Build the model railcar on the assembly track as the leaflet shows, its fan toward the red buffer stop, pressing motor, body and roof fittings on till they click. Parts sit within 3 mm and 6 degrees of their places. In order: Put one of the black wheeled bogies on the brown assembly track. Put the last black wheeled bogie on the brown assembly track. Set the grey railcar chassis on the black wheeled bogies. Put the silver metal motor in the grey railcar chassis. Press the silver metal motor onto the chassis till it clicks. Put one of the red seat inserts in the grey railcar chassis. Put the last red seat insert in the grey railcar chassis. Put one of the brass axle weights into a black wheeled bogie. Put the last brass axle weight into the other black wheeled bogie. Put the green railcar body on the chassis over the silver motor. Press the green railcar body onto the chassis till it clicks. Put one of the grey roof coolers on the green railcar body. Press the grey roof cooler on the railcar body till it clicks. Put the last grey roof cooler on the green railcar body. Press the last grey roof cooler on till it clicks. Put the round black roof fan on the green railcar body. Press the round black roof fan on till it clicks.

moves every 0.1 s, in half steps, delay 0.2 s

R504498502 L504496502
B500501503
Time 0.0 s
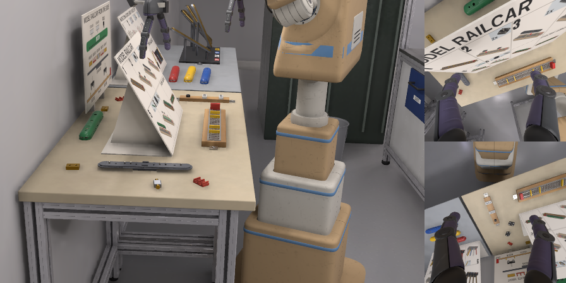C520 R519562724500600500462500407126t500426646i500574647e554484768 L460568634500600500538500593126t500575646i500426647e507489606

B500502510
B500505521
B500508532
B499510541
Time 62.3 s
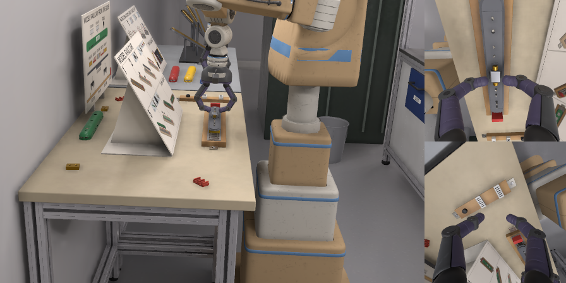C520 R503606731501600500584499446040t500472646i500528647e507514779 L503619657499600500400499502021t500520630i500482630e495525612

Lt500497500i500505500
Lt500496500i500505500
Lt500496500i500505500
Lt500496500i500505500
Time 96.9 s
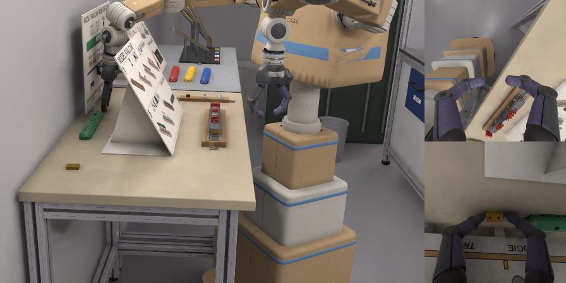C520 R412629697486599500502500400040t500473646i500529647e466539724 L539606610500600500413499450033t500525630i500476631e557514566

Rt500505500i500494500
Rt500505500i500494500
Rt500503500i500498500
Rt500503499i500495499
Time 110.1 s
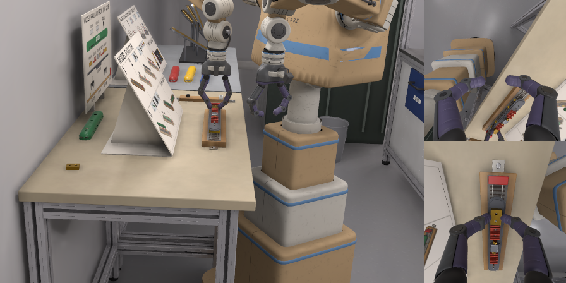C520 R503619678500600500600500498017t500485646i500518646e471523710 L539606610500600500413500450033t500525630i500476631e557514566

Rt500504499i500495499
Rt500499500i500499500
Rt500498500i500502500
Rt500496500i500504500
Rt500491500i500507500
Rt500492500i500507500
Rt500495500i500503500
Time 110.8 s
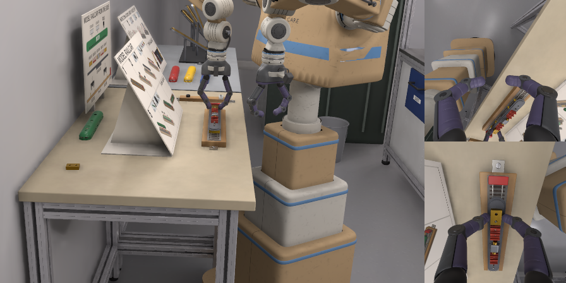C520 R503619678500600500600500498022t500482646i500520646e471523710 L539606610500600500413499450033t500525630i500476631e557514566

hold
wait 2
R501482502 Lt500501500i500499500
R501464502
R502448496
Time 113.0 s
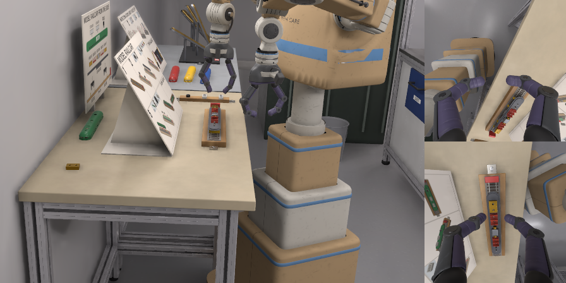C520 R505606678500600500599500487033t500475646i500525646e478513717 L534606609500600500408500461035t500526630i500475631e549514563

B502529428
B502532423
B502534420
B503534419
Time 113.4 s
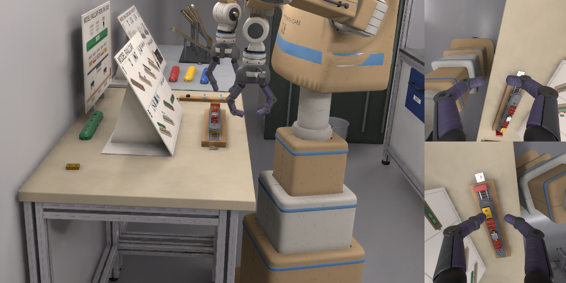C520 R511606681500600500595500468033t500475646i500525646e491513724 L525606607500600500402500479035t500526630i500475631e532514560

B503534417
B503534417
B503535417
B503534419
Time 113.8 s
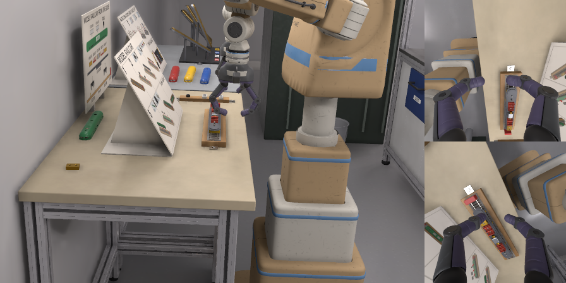C520 R518606683500600500584500446033t500475646i500525646e509513730 L514606608500600500400500503035t500526630i500475631e509514561

B502532422
B502530428
L504496502500500500500 B502528432
B502526438
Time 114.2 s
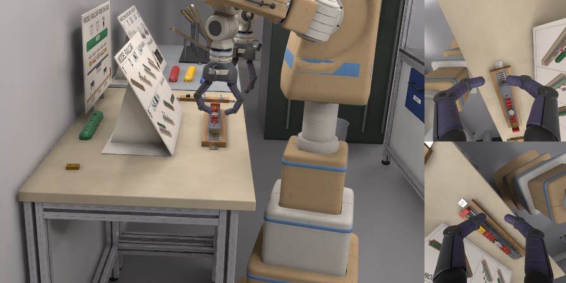C520 R525606683500600500570500428033t500475646i500525646e528513731 L504606611500600500404500526035t500526630i500475631e488514567

B501522448
B501519455
B501516462
B500511473
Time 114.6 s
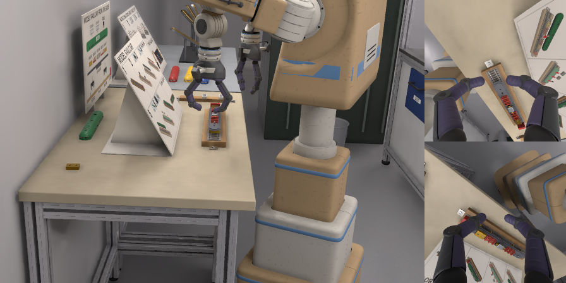C520 R530606683500600500556500417033t500475646i500525646e542513729 L497606615500600500410500543035t500526630i500475631e473514574

L501498502 B500507482
hold
hold
hold
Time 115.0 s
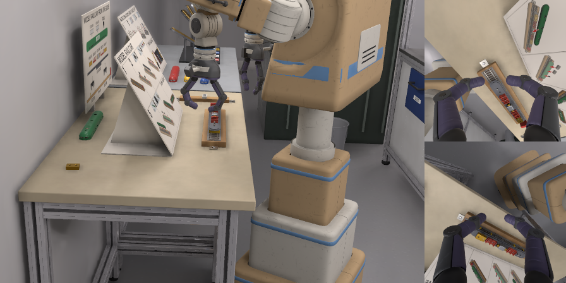C520 R532605682500600500550500413033t500475646i500525646e548513727 L494606617500600500413500549035t500526630i500475631e466514579

hold
hold
L493486495500492500500e503482488
L484474490500482500500e506468475
L473462478500472500500e507462454
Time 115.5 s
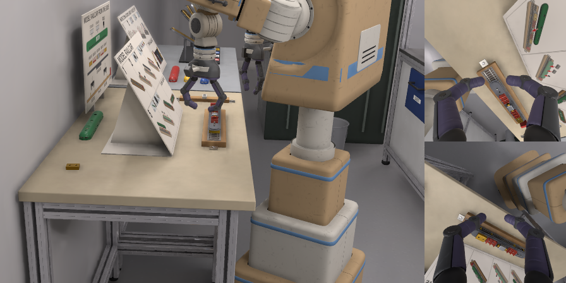C520 R532606682500600500550500413033t500475646i500525646e548513727 L494606618500600500413500549035t500526630i500475631e466514579

L462456469500462500500
L454450458500450500500
L449448449500444500500e513472416
L447454440498440501500e520470415
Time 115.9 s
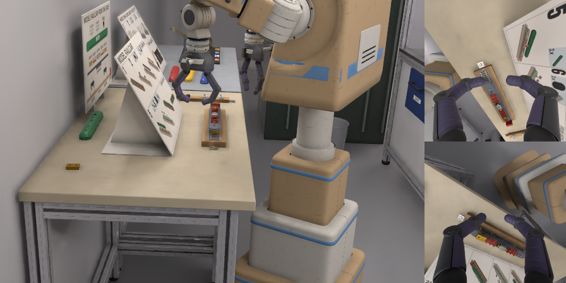C520 R532606682500600500550500413033t500475646i500525646e548513727 L488600614500600500405500531035t500526630i500475631e467507570

L445460431498438501500e522484411
L445472424497440500500e523494416
L440484418499440498500e525502419
L430496415498440501500e520518425
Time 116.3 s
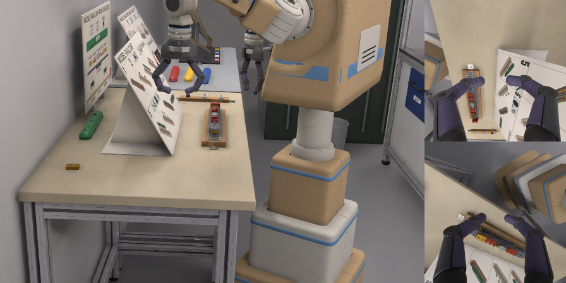C520 R532606682500600500550500413033t500475646i500525646e548513727 L476590601499600501401500488035t500526630i500475631e471502551

L423510418498440501500e512532442
L412524424498440501500e503536462
L407536434497438502500
L405548448497440502500
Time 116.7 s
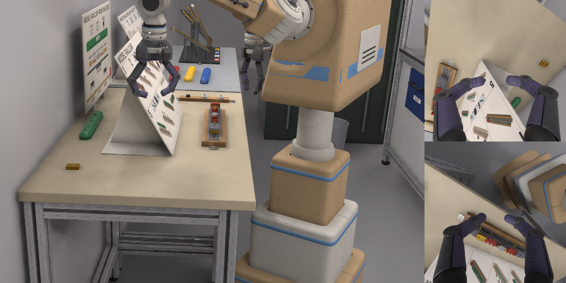C520 R532606682500600500550500413033t500475646i500525646e548513727 L462589584501600501415501447035t500526630i500475631e475506534

L406558462497440502500
L408568474497438502500
L414572484498440504500
L415578493498442504500e462562558
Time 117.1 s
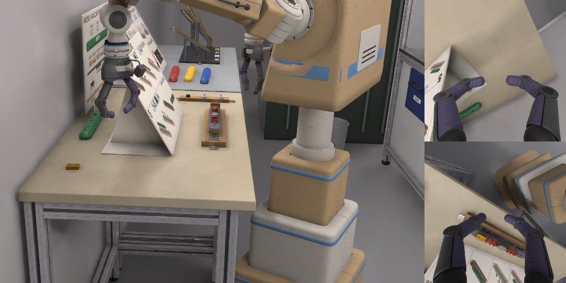C520 R532606682500600500550500413033t500475646i500525646e548513727 L441600572502600501447501415035t500526630i500475631e473513533

L423578500498444504500
L437570504498452504500
L449558507499460506500
L469540506501474504500
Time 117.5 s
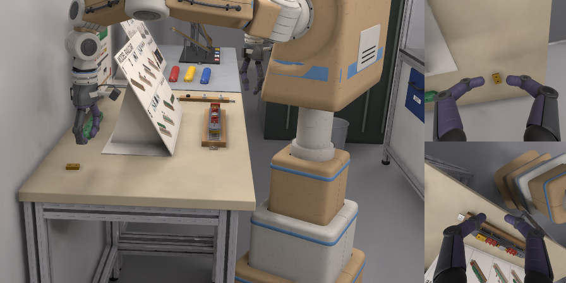C520 R532606682500600500550500413033t500475646i500525646e548513727 L423616570502600500487500401035t500526630i500475631e465524544

L484524505500484503500
L494510505
hold
hold
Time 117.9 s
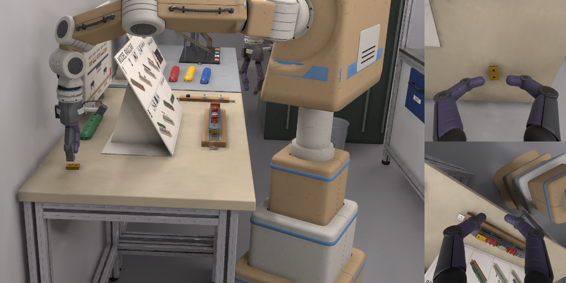C520 R532605682500600500550500413033t500475646i500525646e548513727 L415625570501600500509500400035t500526630i500475631e463532554

hold
hold
hold
L507496502
hold
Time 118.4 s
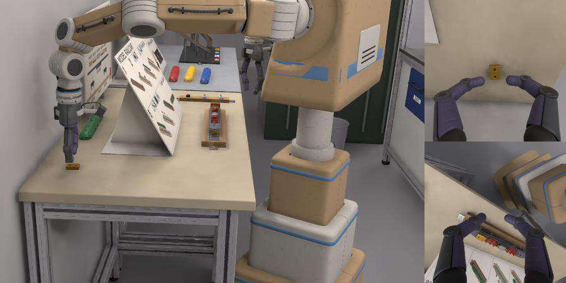C520 R532606682500600500550500413033t500475646i500525646e548513727 L415626571500600500510500400035t500526630i500475631e462533555

hold
L504496502
hold
hold
L503508500
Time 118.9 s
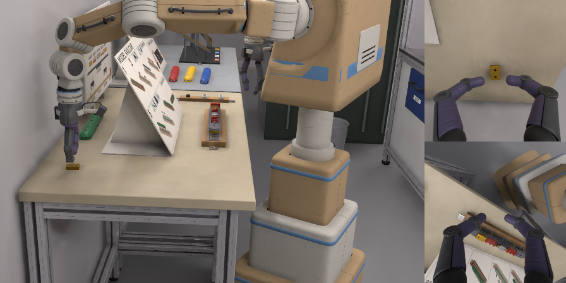C520 R532606682500600500550500413033t500475646i500525646e548513727 L415626571500600500510500400035t500526630i500475631e462533554

L503522500
L504528499
L504522499
L506518501
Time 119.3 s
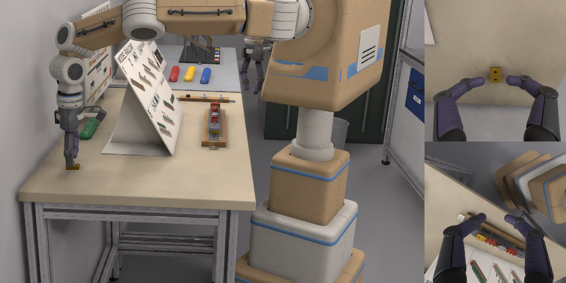C520 R532606682500600500550500413033t500475646i500525646e548513727 L415630571500600500509500400035t500526630i500475631e462535555

L504512502
L504506502
hold
hold
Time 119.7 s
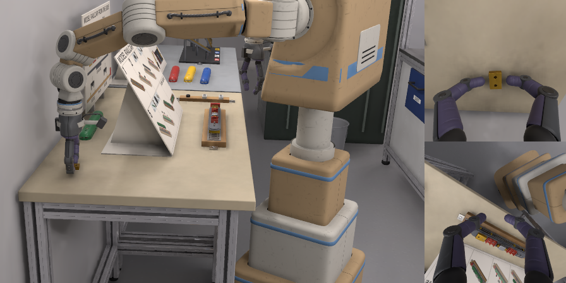C520 R532605682500600500550500413033t500475646i500525646e548513727 L415633571500600500510500400034t500526630i500475630e462538557

Lt500495501i500504501
hold
Li500504501
Lt500497500i500504500
Li500504500
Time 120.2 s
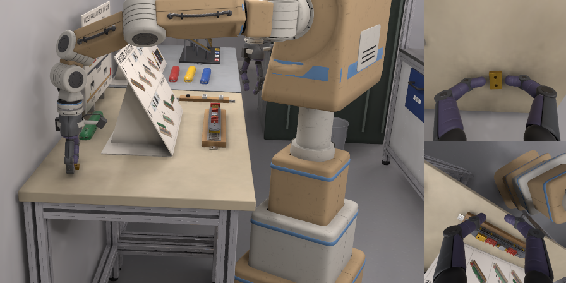C520 R532606682500600500550500413033t500475646i500525646e548513727 L415633571500600500509500400029t500523630i500477630e462538557

Lt500503500i500504500
Li500504501
Li500504501
Li500504501
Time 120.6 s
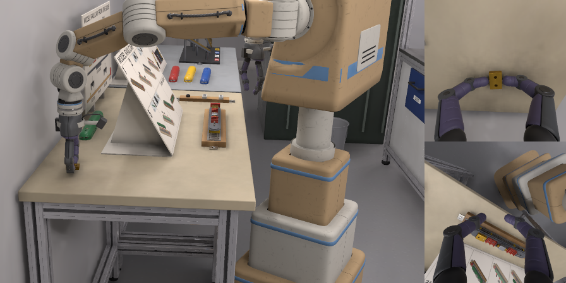C520 R532606682500600500550500413033t500475646i500525646e548513727 L415634571500600500509500400022t500521629i500482630e462538557

Li500504501
Li500504501
Li500504501
Li500504501
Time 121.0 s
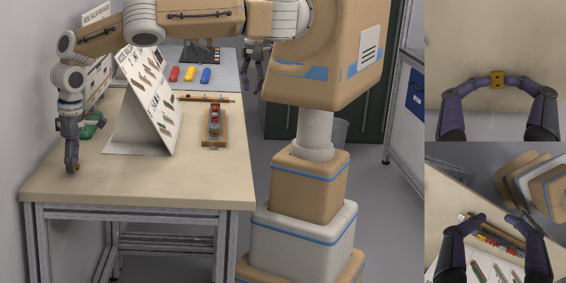C520 R532606682500600500550500413033t500475646i500525646e548513727 L415634572500600500509500400021t500523629i500486630e462538557

Lt500496500i500501499
Lt500494499i500503498
Lt500493498i500505497
hold
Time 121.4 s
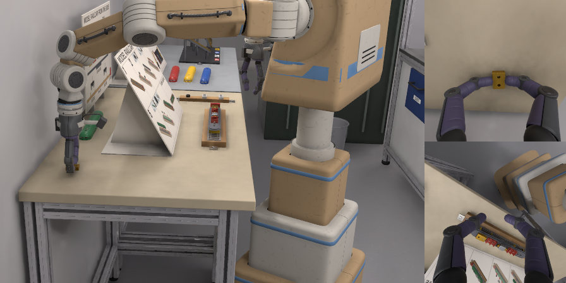C520 R532606682500600500550500413033t500475646i500525646e548513727 L415633571500600500509500400018t500523629i500488630e462538557

Lt500495499i500507497
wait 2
L504488499
L507476499
L518460501500506500500
L537452501500512500500
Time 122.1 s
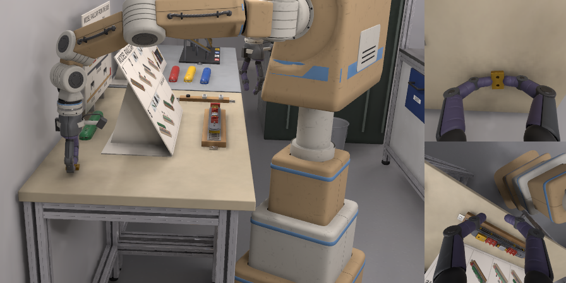C520 R532606682500600500550500413033t500475646i500525646e548513727 L415633571500600500509500400016t500521630i500488630e462538556

L565452502500524500500
L591460502500534500500
L607464500500542500500
L615464501500546497500
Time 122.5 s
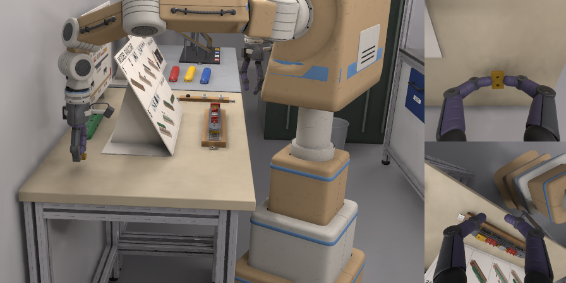C520 R532606682500600500550500413033t500475646i500525646e548513727 L422625571500600500500500400016t500521630i500488630e464530546

L619460505500548497500
L616460515500548497500
L613460533500548497500
L608464550499546496500
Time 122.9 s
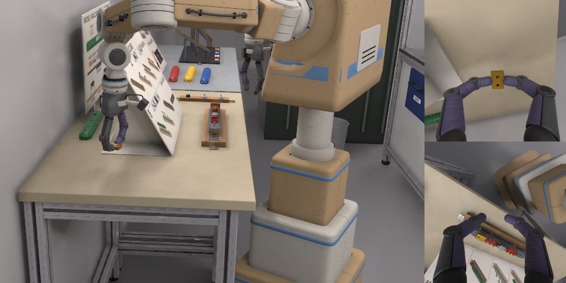C520 R532605682500600500550500413033t500475646i500525646e548513727 L444618572499600500468500405016t500521630i500488630e471526530

L597472568498544497500e475464555
L590480582499542498500e467456584
L586488590500542497500e466466606
L580494595499542496500e469478622
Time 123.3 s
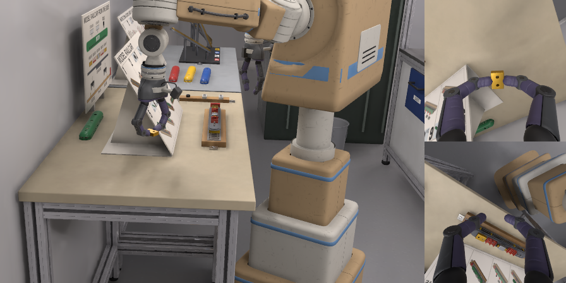C520 R532605682500600500550500413033t500475646i500525646e548513727 L466611581499600500439499421016t500521630i500488630e470522532

L575502598499544496500e476488634
L572508601500546497500e487494635
L569512603502550499500
L565514604502550499500
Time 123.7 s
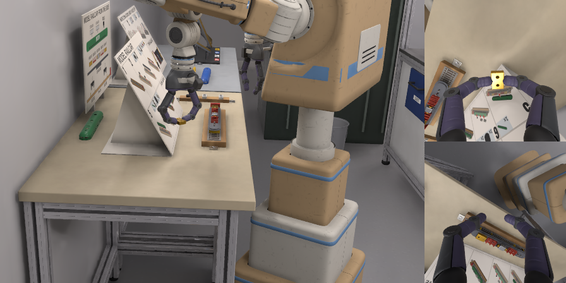C520 R532606682500600500550500413033t500475646i500525646e548513727 L482610600499600499418499443016t500521630i500488630e464516558

L563518603502550499500
L557518595502546499500
L548518580502538499500
L540514563503530500500
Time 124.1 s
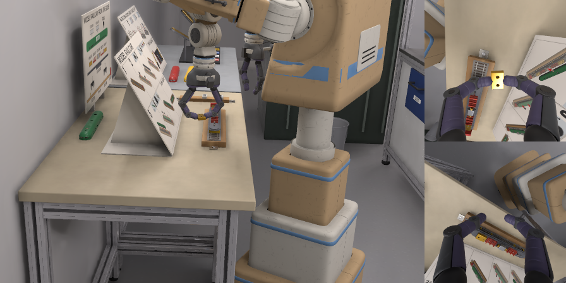C520 R532606682500600500550500413033t500475646i500525646e548513727 L496614622500600499403500476016t500521630i500488630e467518586

L528510542503522500500
L517506525501514502500
L507502509
hold
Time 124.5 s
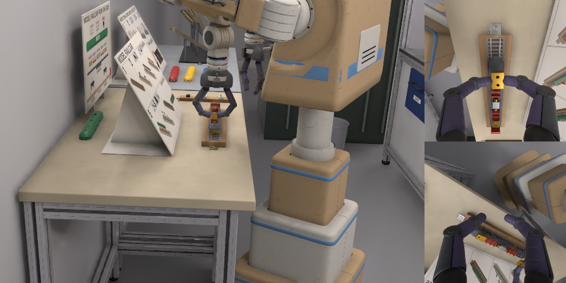C520 R532606682500600500550500413033t500475646i500525646e548513727 L504617636500600500400500499016t500521630i500488630e473521602

L502498499
hold
L502500499
L499508496
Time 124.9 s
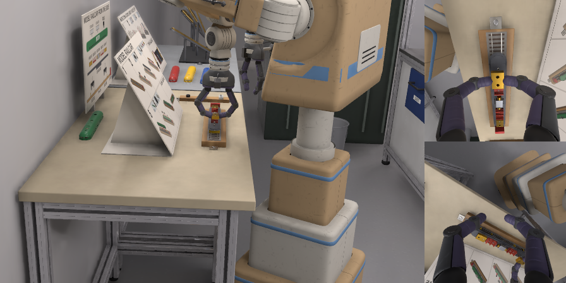C520 R532606682500600500550500413033t500475646i500525646e548513727 L505618637500600500400500502016t500521630i500488630e474522604

L498516494500498500500e495506497
L499516496
L502512496
L503508498
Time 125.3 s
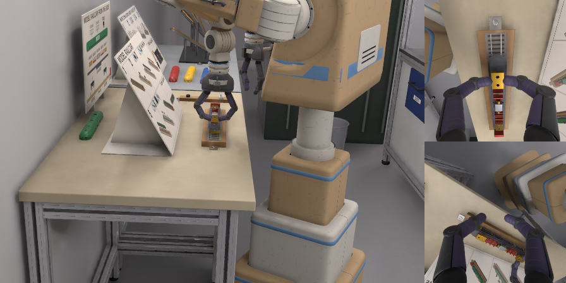C520 R532606682500600500550500413033t500475646i500525646e548513727 L504620637500600500400500501016t500521630i500488630e474523604

L502508499
L502506499
L502506499
hold
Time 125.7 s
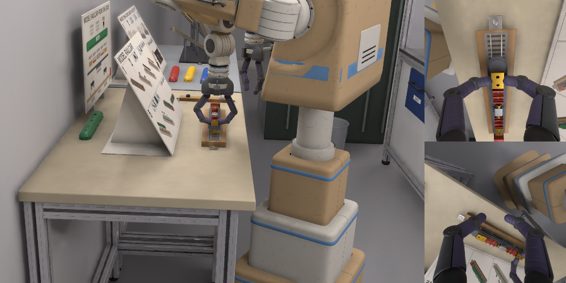C520 R532606682500600500550500413033t500475646i500525646e548513727 L504623637500600500400500501016t500521630i500488630e474525604

hold
Li500505498
Lt500499500i500502500
Lt500501500i500499500
Lt500504500i500497500
L502500499t500505500i500495500
Lt500508501i500487500
Lt500508501i500486500
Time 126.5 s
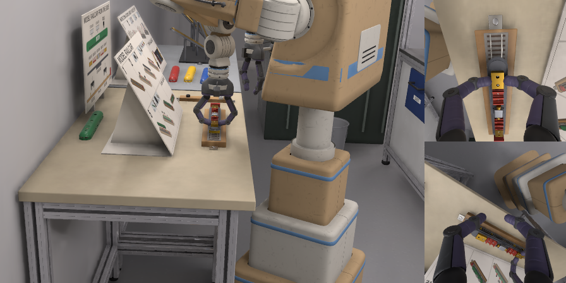C520 R532606682500600500550500413033t500475646i500525646e548513727 L504623637500600500400500501019t500522629i500487630e474525604

Lt500504501i500490500
Lt500497500i500497500
Lt500495500i500501501
hold
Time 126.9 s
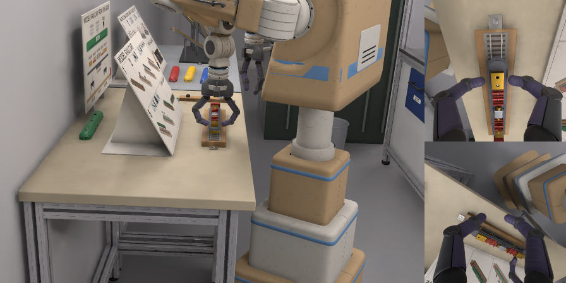C520 R532606682500600500550500413033t500475646i500525646e548513727 L504624637500600500400500501039t500530630i500474630e473526604

hold
Li500501500
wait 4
L502498496
L501498494
hold
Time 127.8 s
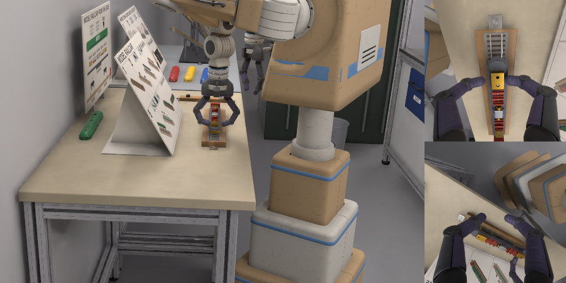C520 R532606682500600500550500413033t500475646i500525646e548513727 L504624637500600500400500501033t500525630i500475631e473526604

L502498499
hold
R504498502 L502496499t500506500i500494500
R511498514 L502484499t500510506i500482514
R518498526 L500470497t500515513i500485514
